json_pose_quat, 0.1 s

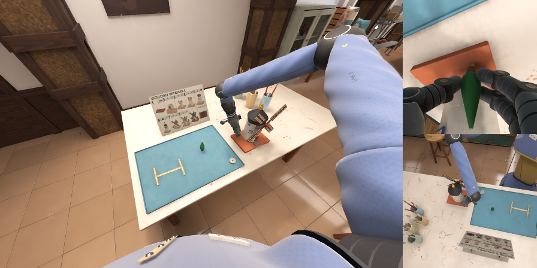R 781 -296 81, 0 -40 -92, 100 -2 0, 20, tips 0 -22 177, 15 19 178, -15 21 178. Base. Head -3 47. Camera 138 -9 776, 68 -3 -74, -5 -100 0
{"arm": {"position": [0.781, -0.296, 0.081], "rotation": [0.143, 0.698, 0.687, -0.144], "gripper": 0.020, "thumb": [0.000, -0.022, 0.177], "index": [0.015, 0.019, 0.178], "middle": [-0.015, 0.021, 0.178]}, "base": [0.000, 0.000, 0.000], "head": [-0.047, 0.821]}

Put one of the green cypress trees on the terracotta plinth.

{"arm": {"position": [0.783, -0.297, 0.076], "rotation": [0.136, 0.700, 0.688, -0.132], "gripper": 0.005, "thumb": [0.000, -0.011, 0.173], "index": [0.015, 0.012, 0.175], "middle": [-0.015, 0.010, 0.174]}, "base": [0.000, 0.000, 0.001], "head": [-0.045, 0.821]}
